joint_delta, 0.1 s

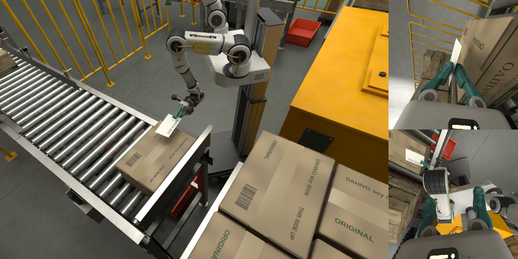R joints 18 23 86 65 155 -111 -122, 338 50 1524, 0 0 -100, 0 -100 0, 72. L joints -13 73 -1 127 59 -100 108, 389 275 1068, 71 70 0, 0 0 -100, 0. Torso joints 878. Camera 397 994 1836, -9 -63 -77, -98 19 -5

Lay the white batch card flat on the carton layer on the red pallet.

L512412470559467526485500
